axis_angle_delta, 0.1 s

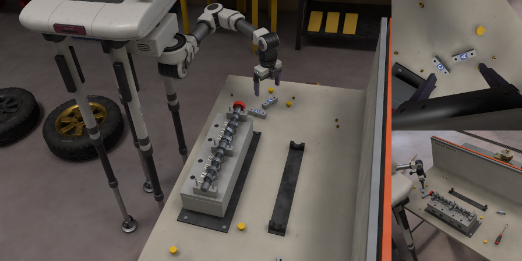R 594 140 935, -1 -1 -100, 59 81 -1, 102. Base. Camera 891 -1220 1997, -32 66 -68, 93 34 -11

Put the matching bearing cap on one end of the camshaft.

position: 0.5 2.3 -3.3; rotation: 0.09 -0.02 1.00 5.5; gripper: 10.1
base: 0.0 0.0 0.0
